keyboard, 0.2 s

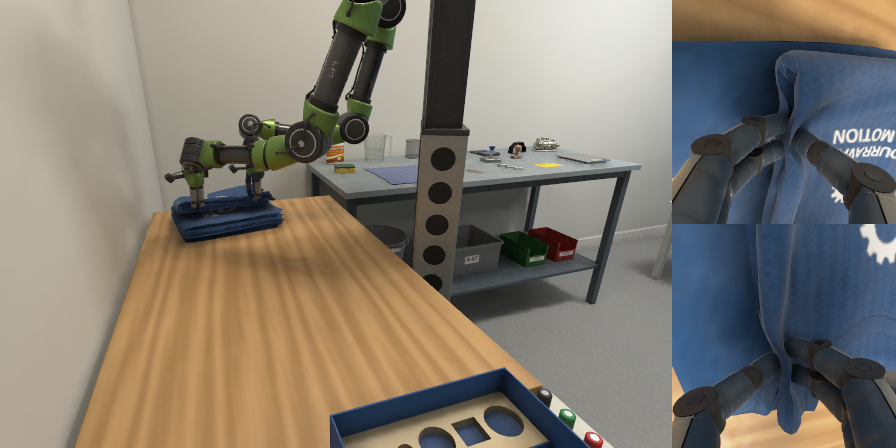R -287 382 1295, -16 95 28, -43 -32 84, 2, tips 0 -10 145, 12 8 147, -12 9 147. L -458 382 1207, -15 94 31, -42 -34 84, 1, tips 0 13 146, 12 -5 148, -12 -5 147. Base. Camera 1284, 0 35 94, 100 0 0

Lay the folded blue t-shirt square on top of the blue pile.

R> d3 r1 s5 x2 L> d3 r1 s6 x1
